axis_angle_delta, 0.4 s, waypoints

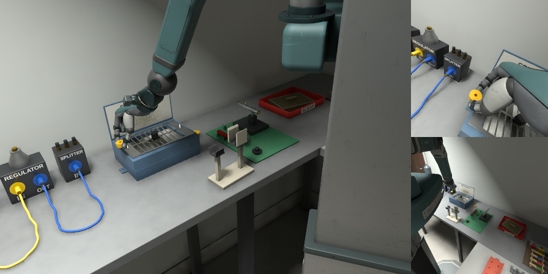R 40 672 114, -35 19 -92, 48 88 0, 12, tips 15 28 124, 15 65 125, 7 45 62. Camera -653 119 590, 80 33 -49, 35 -93 -7

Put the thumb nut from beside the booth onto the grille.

position: 3.7 0.5 -0.6; rotation: 0.01 -0.01 -1.00 2.8; gripper: 0.0; thumb: 0.1 0.8 -0.2; index: 0.1 -0.9 -0.2; middle: 0.0 0.0 0.1
